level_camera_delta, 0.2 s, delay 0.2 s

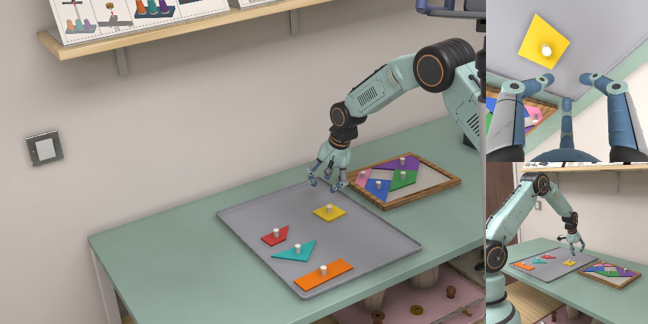R 158 881 1597, -24 93 27, -61 -36 70, 46, tips 0 -31 146, 27 16 147, -27 15 147. Base. Camera 965, -4 45 89, 100 9 0

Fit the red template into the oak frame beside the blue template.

R421503434496434495501t500500500i499499499m500500500
